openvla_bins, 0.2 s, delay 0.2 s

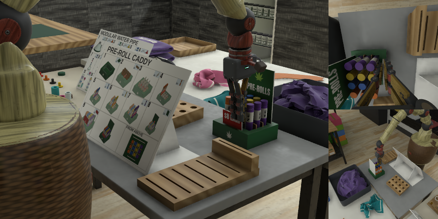R 224 13 1405, 5 92 38, -79 27 -55, 3. Base. Camera 598, 0 -94 -35

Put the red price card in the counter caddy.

129 133 129 128 128 128 0 128 128 128
